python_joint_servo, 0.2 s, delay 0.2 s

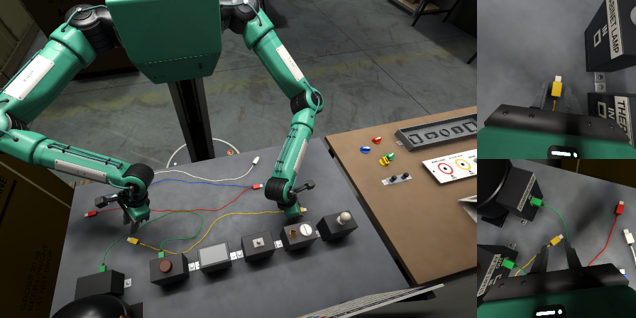R joints 75 40 -101 103 49 -91 -50, 593 -267 102, 26 -44 -86, -86 -50 0, 34. L joints 47 31 -62 76 28 -98 -61, 651 328 17, 8 50 -86, 99 -16 0, 34. Torso joints 727. Base. Camera 921 24 831, -56 14 -82, 25 97 -1
right.servo_j([1.310, 0.694, -1.769, 1.791, 0.859, -1.595, -0.874])
right.gripper.move(0.034)
left.servo_j([0.818, 0.539, -1.090, 1.335, 0.490, -1.718, -1.068])
left.gripper.move(0.034)
torso.move(0.727)
base.move(0.000, 0.000, 0.000)

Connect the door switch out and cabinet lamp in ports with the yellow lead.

left.servo_j([0.818, 0.539, -1.090, 1.334, 0.491, -1.720, -1.069])
left.gripper.move(0.000)
